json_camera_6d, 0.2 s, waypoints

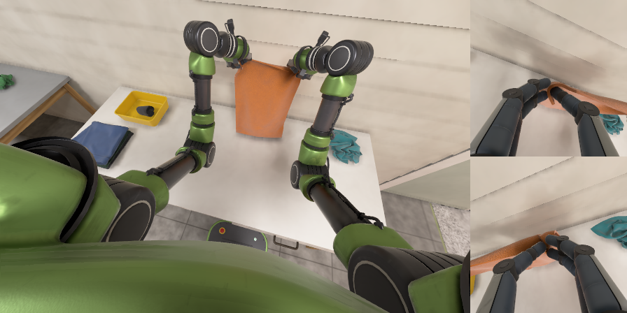R 241 -320 591, 15 -25 96, 90 43 -3, 0, tips 0 -12 145, 12 3 147, -12 3 145. L 18 -367 610, 16 -25 96, 98 -6 -18, 0, tips 0 8 146, 12 -5 148, -12 -7 148. Base. Camera 1645, 0 -48 -88
{"right": {"position": [0.241, -0.320, 0.591], "rotation": [0.404, -0.867, -0.292, 0.902, 0.431, -0.030], "gripper": 0.000, "thumb": [0.000, -0.012, 0.145], "index": [0.012, 0.003, 0.147], "middle": [-0.012, 0.003, 0.145]}, "left": {"position": [0.018, -0.367, 0.610], "rotation": [-0.100, -0.966, -0.237, 0.983, -0.059, -0.175], "gripper": 0.000, "thumb": [0.000, 0.008, 0.146], "index": [0.012, -0.005, 0.148], "middle": [-0.012, -0.007, 0.148]}, "base": [0.000, 0.000, 0.000]}

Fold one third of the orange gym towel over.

{"right": {"position": [0.236, -0.287, 0.600], "rotation": [0.410, -0.879, -0.242, 0.901, 0.432, -0.046], "gripper": 0.000, "thumb": [0.000, 0.005, 0.137], "index": [0.012, -0.010, 0.140], "middle": [-0.012, -0.006, 0.141]}, "left": {"position": [0.012, -0.335, 0.621], "rotation": [-0.094, -0.978, -0.186, 0.984, -0.064, -0.164], "gripper": 0.000, "thumb": [0.000, -0.011, 0.136], "index": [0.012, 0.011, 0.140], "middle": [-0.012, 0.008, 0.140]}, "base": [0.000, 0.000, 0.000]}
